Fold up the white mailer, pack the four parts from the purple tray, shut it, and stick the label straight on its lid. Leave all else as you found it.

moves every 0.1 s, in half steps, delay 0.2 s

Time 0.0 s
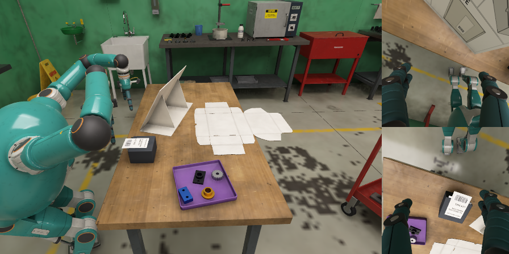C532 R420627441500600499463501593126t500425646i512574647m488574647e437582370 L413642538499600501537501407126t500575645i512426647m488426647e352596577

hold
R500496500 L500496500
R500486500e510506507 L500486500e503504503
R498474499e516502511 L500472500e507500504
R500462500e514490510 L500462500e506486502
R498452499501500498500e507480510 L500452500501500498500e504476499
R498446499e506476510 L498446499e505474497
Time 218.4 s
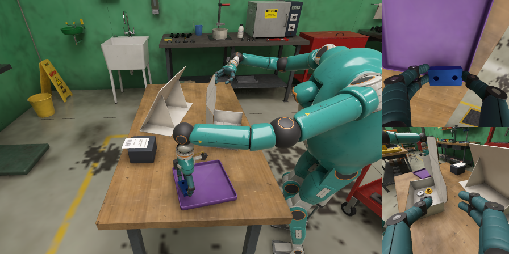C532 R549624564450538422416500554050t500466645i512533646m488533647e652612600 L496655397500600500534500406059t500538645i512462647m488463647e570594384

L564482578499480498500e518508466
L565488582500478500500
L565488582500478500500
L568490583499478498500
L566490584501480498500
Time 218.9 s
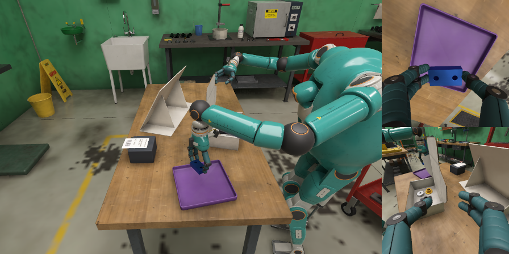C532 R549624564450538422416500554050t500466645i512533646m488533647e652611600 L512648417499600499550500413059t500538645i512462647m488463647e574595375

L563490583502480499500
L565490582500478500500
L566490584500478500500
L558492588502478499500
L551494590501478498500e479498547
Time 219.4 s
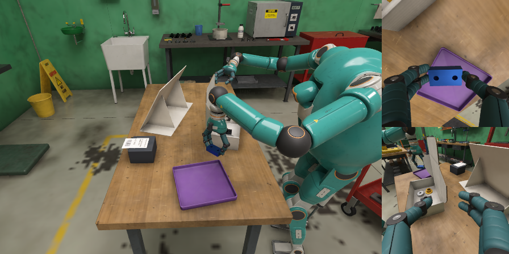C532 R549624564450538422416500554050t500466645i512533646m488533647e652611600 L530646440499600499566500425059t500538645i512462647m488463647e573599380

L540496595499478498500e474486559
L530498600500480500500e473494571
L525502603500480500500e478506582
L524502605500480500500
L522498606500480500500
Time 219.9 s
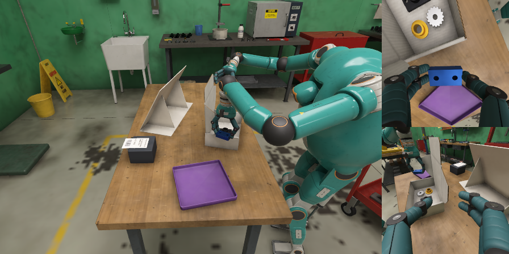C532 R549624564450538422416500554050t500466645i512533646m488533647e652612600 L541645465500600499579500439059t500538645i512462647m488463647e567599397

L524500605500480500500
L524500605501480502500
L524500605502480501500
L524500605502480501500
L524500605501482502500
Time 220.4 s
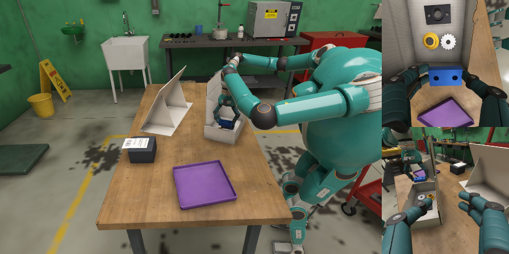C532 R549624564450538422416500554050t500466645i512533646m488533647e652611600 L546646493500600500590500457059t500539645i512462647m488463647e566600423

L523504603501482502500
L524510599500484500500
L518528576500488500500
L514546552502494499500
Rt500502500 L507564527
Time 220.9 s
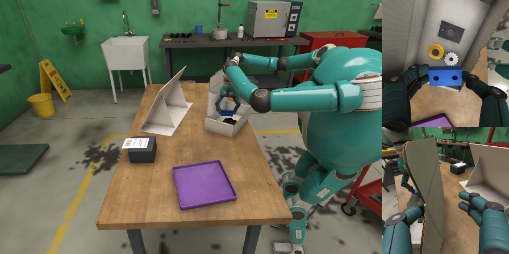C532 R550624564450538422416500554052t500464646i512533646m488533647e652611600 L552647518500600500597500474059t500538645i512462646m488463647e572597447

L500564508500502500500
L498556501e509518502
L499550498
L499540498
L499536498
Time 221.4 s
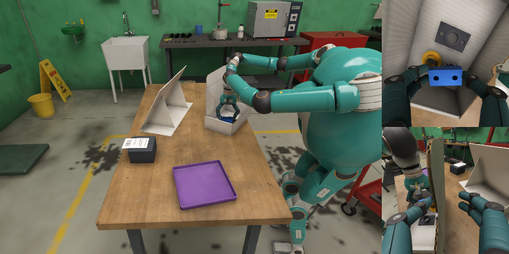C532 R549624564450538422416500554050t500466646i512533646m488533647e652611600 L553663522500600500597500474059t500538645i512462647m488463647e576603451

L500530500
L499534498
L499528498i500503499m500512498
L499522498
Li500504500
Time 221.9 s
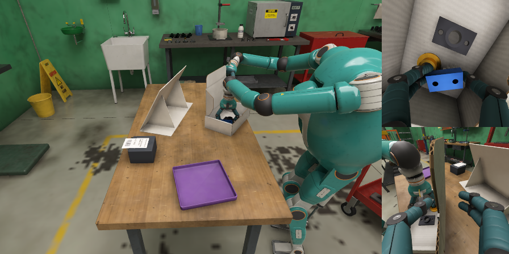C532 R550624564450538422416500554050t500466646i512533646m488533647e652611600 L553668522499600500597501474054t500537644i512469646m488462646e578606452

hold
L498500501
hold
hold
hold
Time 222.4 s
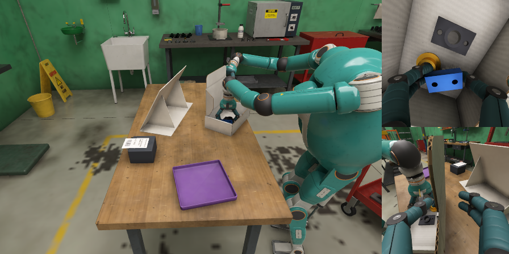C532 R549625564450538422416500554050t500466646i512533646m488533647e652612600 L553668522501600500597499474054t500536644i512470646m488461646e577606452

hold
L500500500500500500500
hold
hold
hold
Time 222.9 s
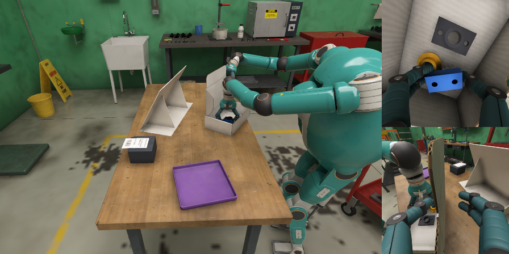C532 R549624564450538422416500554050t500466646i512533646m488533647e652611600 L553668522501600500597499474053t500536645i512470646m488461646e577606452

hold
Lt500494499i500501499m500508499
Lt500499500i500501500m500501500
Lt500501500i500498500m500499500
Lt500503500i500497500m500498500
Lt500504500i500496500m500497500
Lt500506500i500490500m500495500
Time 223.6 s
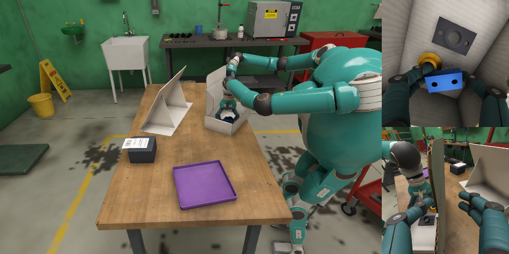C532 R549624564450538422416500554050t500466646i512533646m488533647e652611600 L553668522500600500597500474056t500537645i512469646m488459646e577606452

Li500490500
Lm500499500
Lt500502501i500494501m500503501
Lt500502501i500495501m500503500
Lm500502500
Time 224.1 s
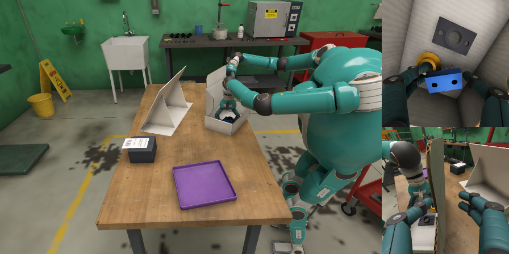C532 R549624564450538422416500554050t500466646i512533646m488533647e652611600 L553668522500600500597500474068t500543645i512460646m488455646e577606452

Li500497500
L500494500t500499500m500501500
L497478497
L497452497i500501500
L499422496
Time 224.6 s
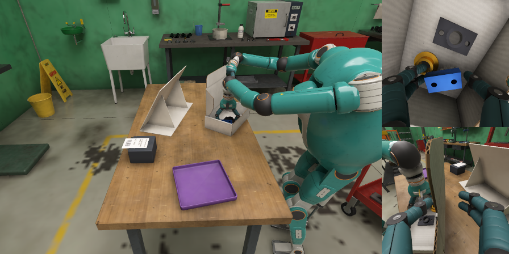C532 R549624564450538422416500554050t500466646i512533646m488533647e652611600 L553667522500600500597500474071t500544646i512456647m488457647e577605451

L498408486504502499500i500502500
L493414458509506496500
L489436428513510493500
L485460405518514491500
L483478395522516490500e476522370
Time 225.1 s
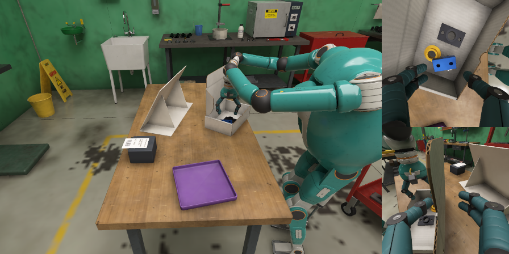C532 R549624564450537422416500554050t500466646i512533646m488533647e652611600 L552646516502600505596500471069t500544646i512457647m488457647e570600439

L483484391522516488500e488520369
L484482393522516488500
L482482393522516488500
L482484393522516488500
L484484393522516488500
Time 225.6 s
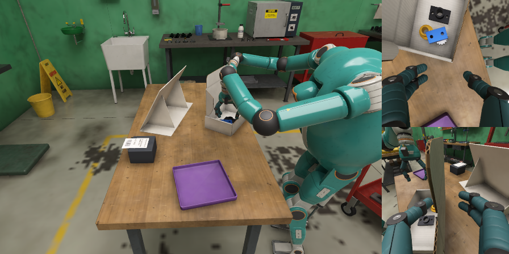C532 R549624564450537422416500554050t500466646i512533646m488533647e652611600 L548640488513596523591498458069t500544646i512457647m488457647e568605405

L481482395524514489500
L474480403528506488500
L468482417530496488500
L464482441530488490500
L463484462529480492500
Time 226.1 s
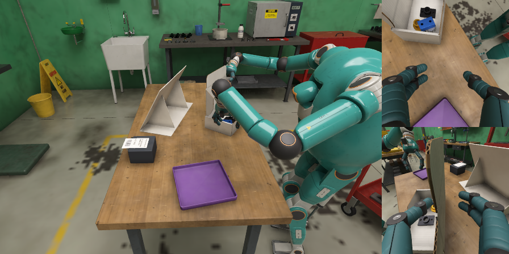C532 R549624564450538422416500554050t500466646i512533646m488533647e652611600 L542635460525586544586501449069t500544646i512457647m488457647e575608381

L464486474527476493500
L465486478527474491500
L464486483527474491500
L465486484527474493500
L465486484527474493500
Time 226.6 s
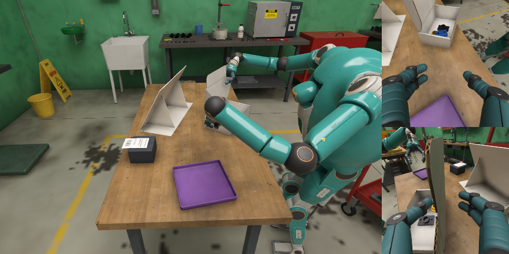C532 R549624564450538422416500554050t500466646i512533646m488533647e652611600 L532630452520569569594505468069t500544646i512457647m488457647e581612373

L467486484527474493500
L467488484527474493500
L465488484527474491500
L465486484527474491500
L472488489521478494500
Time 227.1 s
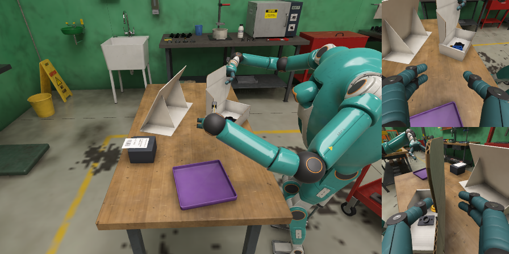C532 R549624564450538422416500554050t500466646i512533646m488533647e652611600 L523625448505549587600504493069t500544646i512457647m488457647e587618371

L488494495512488497500
L498500499
hold
hold
L507504513491512504500t500493500i500507500m500508500
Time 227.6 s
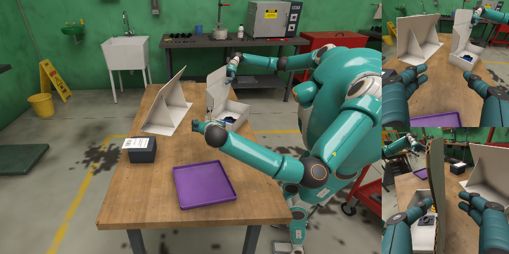C532 R549624564450538422416500554050t500466646i512533646m488533647e652611600 L518623446495537593600500505069t500544646i512457647m488457647e589621370

L515510527484526508500t500488500i500512500m500512500
L519512532482532511500t500488500i500512500m500512500
L519514532482532511500t500488500i500512500m500512500
L521512532482532509500t500497499i500502499m500502499
L521512532482530509500t500492498i500506499m500506499
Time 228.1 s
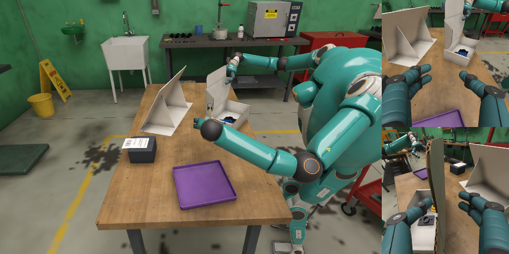C532 R549624564450538422416500554050t500466646i512533646m488533647e652611600 L521626451509547588599506487047t500533646i512468647m488468647e583617376

L519514532482530509500t500498500i500501500m500501500
L519514532482532509500t500494499i500505499m500505499
L519512532482530509500t500500501i500502501m500502501
L519512532482530511500t500497500i500503500m500502500
L519512532482532511500t500502501i500500501m500500501
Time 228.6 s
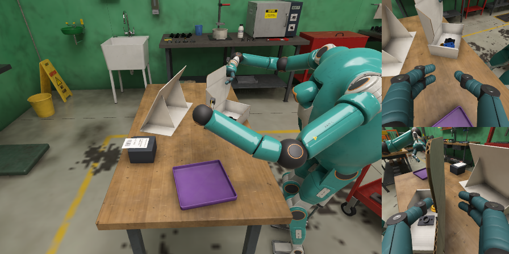C532 R549624564450538422416500554050t500466646i512533646m488533647e652611600 L527630460528562573590509458033t500525645i512474646m488475646e575611386

L519512532482532509500
L519512532482530509500
L521514534482530511500
L521514534482530511500
L519512534482530511500e482468542
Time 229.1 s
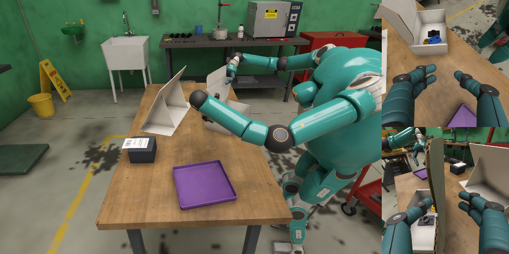C532 R549624564450538422416500554050t500466646i512533646m488533647e652611600 L532633468540576552574507433034t500526646i512475647m488475647e569606398

L519512532485532514500e484464535
L516512531488532516500e488474534
L516512531490530517500
L514514531492530519500
L510510530495530520500
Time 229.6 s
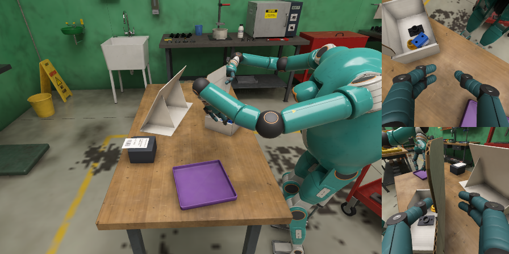C532 R549624564450538422416500554050t500466646i512533646m488533647e652612600 L537637476541587528550504413034t500526646i512475647m488475647e565599408

L510510528497530521500
L510510528499530521500
L509510527499530521500
L507510527502530522500
L507510527502530522500
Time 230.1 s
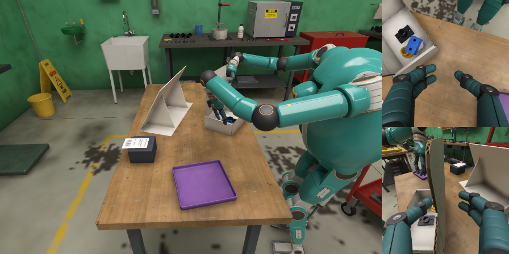C532 R549624564450538422416500554050t500466646i512533646m488533647e652612600 L540640483529594515522508403034t500526646i512475647m488475647e565598415

L507510525502530522500
L507510525502530522500
L509512525502528522500
L509512527500528523500
L509510525500530523500
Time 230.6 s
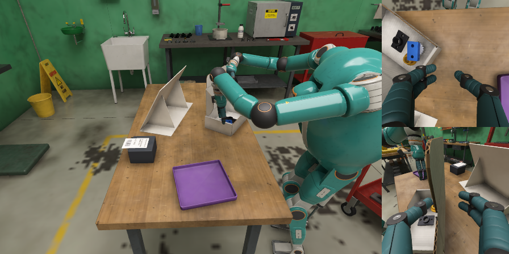C532 R549624564450538422416500554050t500466646i512533646m488533647e652612600 L542643490512599510492511401034t500526646i512475647m488475647e565598418

L509510525501530520500
L507512525501530520500
L507514525502530522500
L505516528502530522500
L503522528501528520500
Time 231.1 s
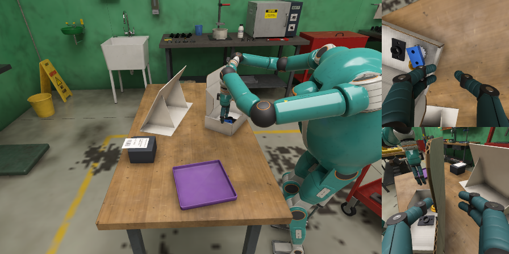C532 R549624564450538422416500554050t500466646i512533646m488533647e652612600 L543646497495599510463507407034t500526646i512475647m488475647e565599420

L501528527501524518500
L496534524502518514500
L491536519500510508500
L488538516501504504500
L485540514
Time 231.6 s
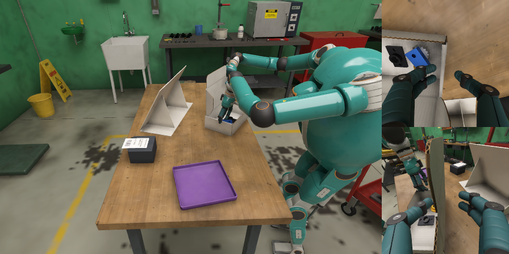C532 R549624564450538422416500554050t500466646i512533646m488533647e652612600 L543654504481597513443500418034t500526646i512475647m488475647e566602424

L487538512500500500500
L491522506
L496508501
hold
hold
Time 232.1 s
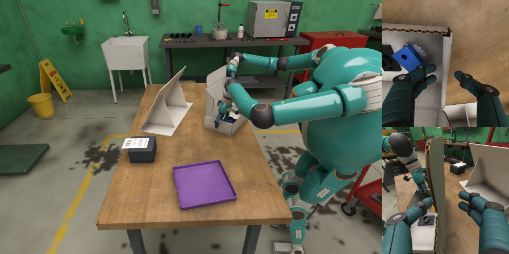C532 R549624564450538422416500554050t500466646i512533646m488533647e652611600 L540662507480597513443499418034t500526646i512475647m488475647e568605427

Lt500495500i500505500m500505500
Li500506500
Lt500495500i500506500m500505500
Lt500495500i500506500m500505500
Lt500495500i500506500m500505500
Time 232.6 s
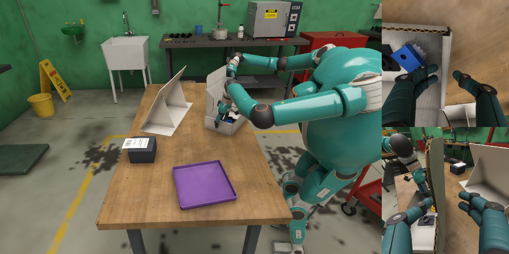C532 R549624564450538422416500554050t500466646i512533646m488533647e652612600 L540662507480597513443499418025t500522646i512480647m488479647e568605426

Lt500495500i500506500m500505500
Lt500495500i500506500m500506500
Lt500495500i500506500m500506500
Lt500495500i500501499m500506500
Lt500495500m500500499
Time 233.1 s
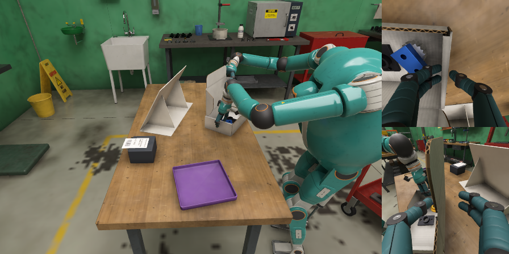C532 R549624564450538422416500554050t500466646i512533646m488533647e652612600 L540662507480597513443500418011t500514646i512486648m488486647e568605427

Lt500495500i500500499
Lt500496498i500506498m500506498
Lt500490495i500513496m500514496
Lt500483490i500519492m500520492
Lt500481489i500518492
Li500517493m500518492
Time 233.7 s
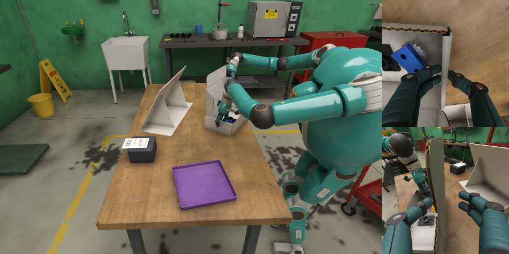C532 R549624564450538422416500554050t500466646i512533646m488533647e652612600 L540662507480597513443500418005t500510645i512488647m488488647e568605427

hold
L500498500
hold
L499498498
L500496492500498500500
L500494485500494500500
L500494477502490501500
L502494468501486502500
L502496460500486500500
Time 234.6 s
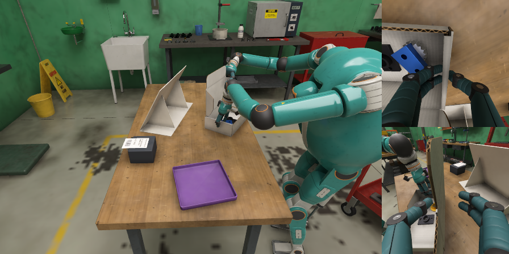C532 R549624564450538422416500554050t500466646i512533646m488533647e652612600 L540662505480597513445500417004t500510645i512489647m488489647e568605424

L501496456500486500500
L500498454500484500500
L502496454500484500500
L502494452500486500500
L502496452500486500500
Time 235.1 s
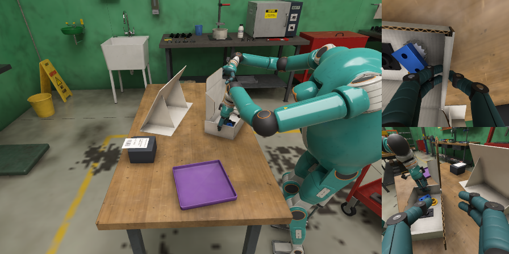C532 R549624564450538422416500554050t500466646i512533646m488533647e652612600 L540661494478597511457500410004t500510645i512489646m488489647e567607413

L502498452500488500500
L502500454499488498500
L502498454500490500500
L503496456500490500500
L501496458498492501500
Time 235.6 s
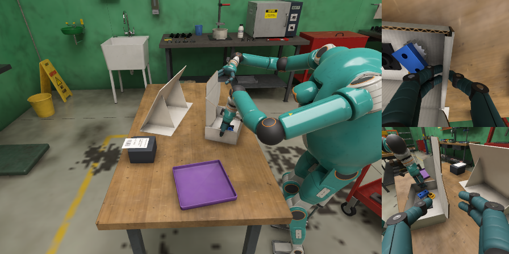C532 R549624564450538422416500554050t500466646i512533646m488533647e652612600 L541661481477597508468500405004t500510645i512489647m488489647e569607402

L501498465498494501500
L501498471500494500500
L502498477
L500496485500498500500
hold
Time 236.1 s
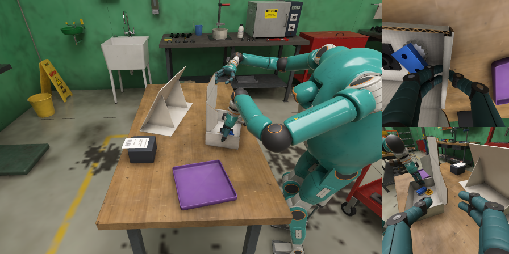C532 R549624564450538422416500554050t500466646i512533646m488533647e652612600 L541661472476597507474500403004t500510645i512489647m488489647e570607394

hold
hold
L500500500t500490496i500508497m500509497
Lt500499500i500501500m500501500
Lt500501500i500499500m500499500
Lt500502499i500497499m500497499
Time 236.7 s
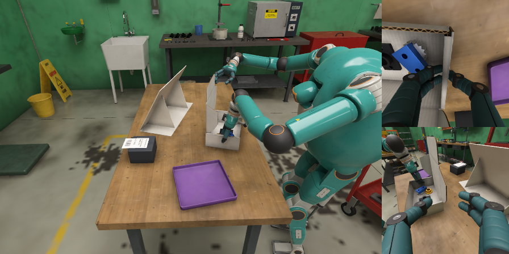C532 R549624564450538422416500554050t500466646i512533646m488533647e652612600 L541661470476597506474500403005t500511645i512489647m488489647e570607394

L502498501t500503499i500496499m500496499
Lt500507500i500492500m500492500
Lt500518499i500485500m500485500
Lt500519500i500483500m500483500
hold
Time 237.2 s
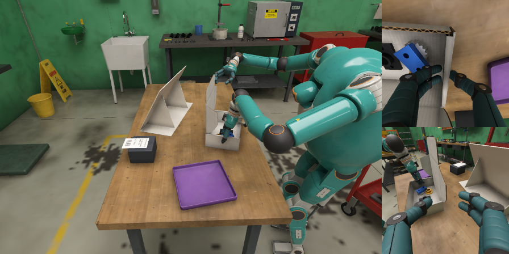C532 R549624564450538422416500554050t500466646i512533646m488533647e652612600 L541661471476597507474500403018t500517645i512483647m488482647e570607394

hold
hold
hold
Li500499500
hold
hold
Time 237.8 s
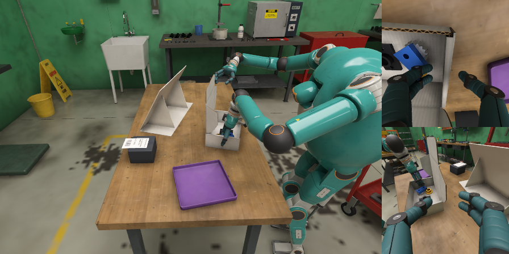C532 R549624564450538422416500554050t500466646i512533646m488533647e652612600 L541661471476597506474500403050t500534645i512467646m488467647e570607394

hold
L499486498
L501460498
L505444505499496498500
L510444514500488494500
L512460524499480490500
L511480532498472486500
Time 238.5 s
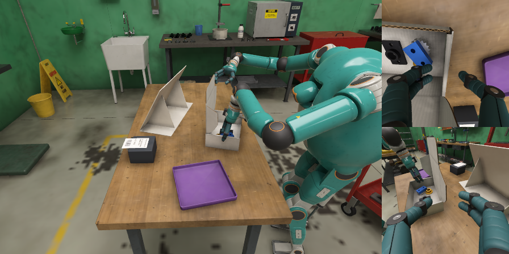C532 R549624564450538422416500554050t500466646i512533646m488533647e652612600 L542651471478597506478501402050t500534645i512467646m488467647e568603395

L512496538500468484500
L513506540502466483500
L514518538500468484500
L514530536500470485500
L512538530501474487500
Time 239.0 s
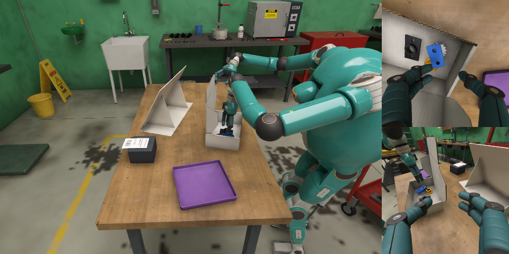C532 R549624564450538422416500554050t500466646i512533646m488533647e652612600 L546651481491600501507501400050t500534645i512467646m488467647e567604408

L510542522499480490500
L506538515500486494500
L504534507
L501532504500498500500
L501532502
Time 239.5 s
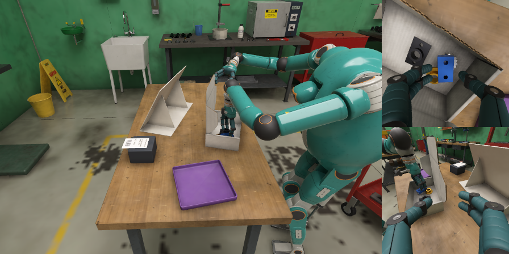C532 R549624564450538422416500554050t500466646i512533646m488533647e652612600 L549661486500600500523500403050t500534645i512467646m488467647e569610415

L500524500
L500512500
hold
hold
hold
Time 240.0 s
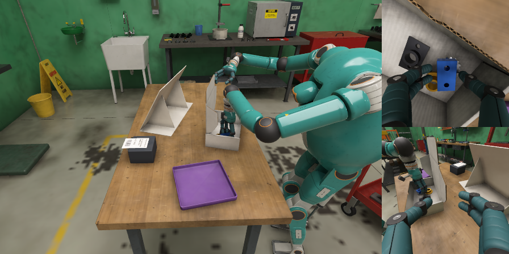C532 R549624564450538422416500554050t500466646i512533646m488533647e652612600 L549666487499600500524500403050t500534645i512467646m488467647e570612415

Lt500495500i500505500m500505500
hold
Lm500505500
Lt500495500i500505500m500505500
Li500505500m500505500
Lt500495500i500505500m500505500
Lt500495500i500505500m500505500
